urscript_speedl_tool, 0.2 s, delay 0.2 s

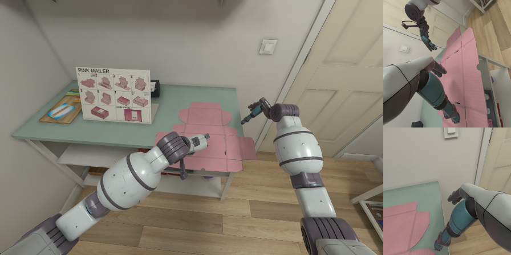R 322 621 683, -52 80 30, 51 1 86, 119, tips 21 -14 152, 30 130 153, 6 131 154. L -2 617 449, -24 84 48, -88 2 -48, 119, tips 21 14 152, 30 -130 153, 6 -130 155. Base. Head 6 47. Camera 1484, 0 73 68, 100 0 0

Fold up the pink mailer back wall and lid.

speedl(in_tool([0.010, 0.087, 0.054, -0.41, 0.74, 0.31]), a=5) # right
rq_move(0) # right
set_thumb([0.000, 0.000, 0.000]) # right
set_index([0.000, 0.000, 0.000]) # right
set_middle([0.000, 0.000, 0.000]) # right
speedl(in_tool([0.101, -0.059, -0.007, 0.64, -0.66, 0.59]), a=5) # left
rq_move(0) # left
set_thumb([0.000, 0.000, 0.000]) # left
set_index([0.000, 0.000, 0.000]) # left
set_middle([0.000, 0.000, 0.000]) # left
set_base([0.000, 0.000, 0.00])
set_head([0.00, 0.00])
